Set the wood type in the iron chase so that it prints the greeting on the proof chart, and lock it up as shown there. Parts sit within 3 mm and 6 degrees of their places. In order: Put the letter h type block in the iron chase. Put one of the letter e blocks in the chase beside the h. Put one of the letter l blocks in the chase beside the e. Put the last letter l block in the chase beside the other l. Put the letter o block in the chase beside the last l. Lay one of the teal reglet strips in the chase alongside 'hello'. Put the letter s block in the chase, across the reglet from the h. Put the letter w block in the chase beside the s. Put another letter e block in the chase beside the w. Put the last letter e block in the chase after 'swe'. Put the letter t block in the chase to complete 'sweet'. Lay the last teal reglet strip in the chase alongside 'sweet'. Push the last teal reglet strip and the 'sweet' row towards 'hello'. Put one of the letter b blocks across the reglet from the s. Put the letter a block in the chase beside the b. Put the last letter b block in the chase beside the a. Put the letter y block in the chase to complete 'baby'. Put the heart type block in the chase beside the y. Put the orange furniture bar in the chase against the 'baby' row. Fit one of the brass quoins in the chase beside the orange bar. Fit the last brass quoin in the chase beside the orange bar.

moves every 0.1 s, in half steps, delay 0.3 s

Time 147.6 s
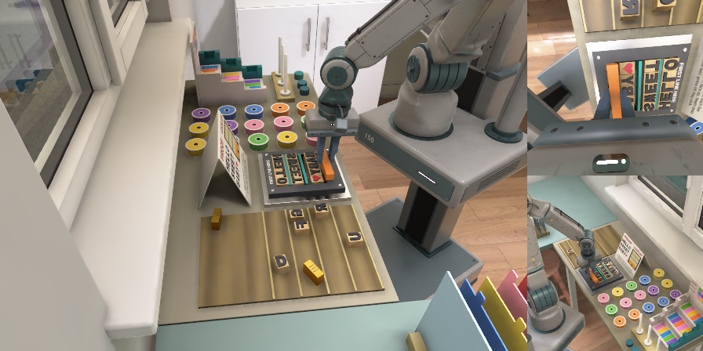C541 R534650433497600500401497490017e598530422

R486500498
R488500499
R492500498
R494500498
R498500501498500501500
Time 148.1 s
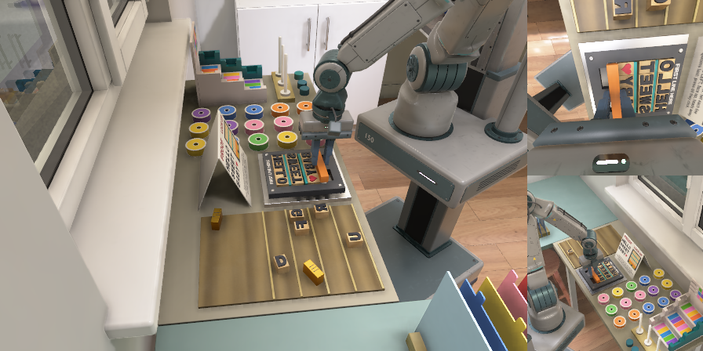C541 R531650433497600499401497490017e595531420

R498502501494500500500
R497502503494500500500
R497502503
R499504502503500503500
R500506500506500502500
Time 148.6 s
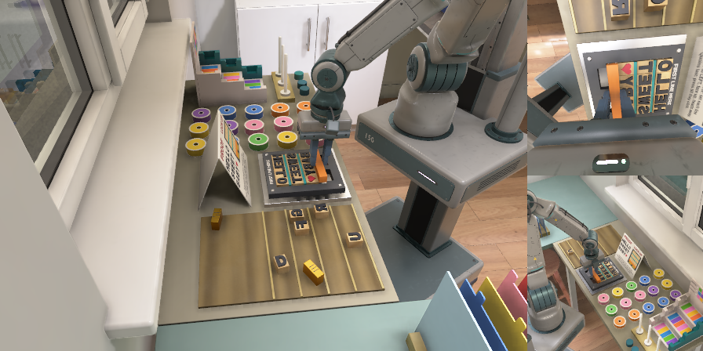C541 R530651433498600497401497490017e593530422

R498506499506500502500
R500504500
hold
hold
R498500499500500500510
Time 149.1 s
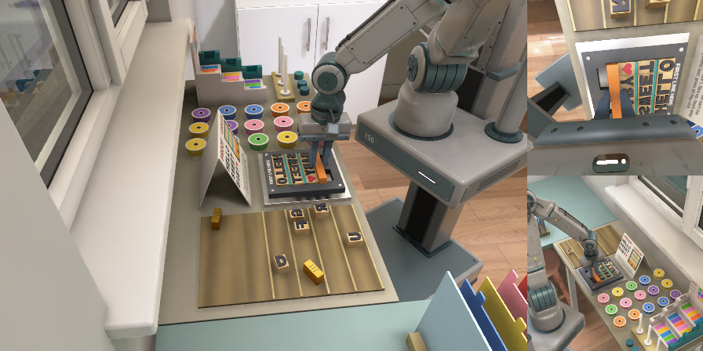C541 R530652433496600500401496490017e594532420

R498498499500500500505
hold
hold
R502496501
R502490501
